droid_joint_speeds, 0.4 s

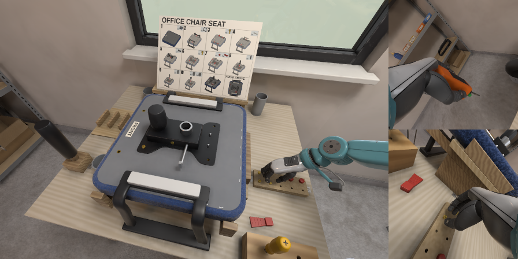R joints 76 74 -111 97 126 -29 -80, 386 -340 59, 0 -1 -100, 35 94 0, 20, tips 15 30 124, 23 65 125, 6 65 125. L joints 70 58 -41 66 37 -80 43, 583 599 300, -2 5 -100, -67 -74 -2, 35, tips 22 -21 124, 23 -72 126, 7 -69 125. Torso joints 291. Base. Camera 152 -11 644, 66 -9 -75, -14 -99 0

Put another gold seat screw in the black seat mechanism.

[-0.17, -0.10, 0.06, -0.13, 0.12, 0.06, -0.17, 0.81, 0.000, 0.003, -0.002, 0.000, 0.000, 0.000, 0.000, 0.000, 0.000, 0.00, 0.00, 0.00, 0.00, 0.00, 0.00, 0.00, 0.79, 0.000, 0.000, 0.000, 0.000, 0.000, 0.000, 0.000, 0.000, 0.000, 0.000, 0.000, 0.000, 0.000]
